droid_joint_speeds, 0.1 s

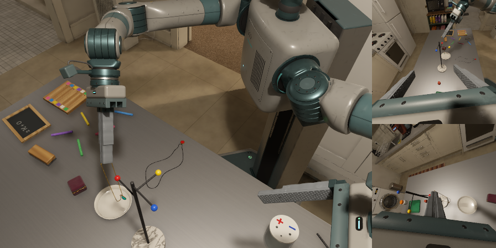R joints 93 -3 -69 79 -95 67 60, 611 298 337, 16 68 -72, 44 -70 -56, 0. L joints 62 123 -40 105 -36 70 -43, 368 579 448, 65 -41 -64, -56 -82 -5, 128. Torso joints 702. Camera 517 730 919, -14 -64 -76, -98 22 0

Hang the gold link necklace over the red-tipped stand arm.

[0.02, -0.07, -0.02, -0.01, -0.03, -0.02, 0.07, 1.00, 0.00, 0.00, 0.00, 0.00, 0.00, 0.00, 0.00, 0.00, 0.000]
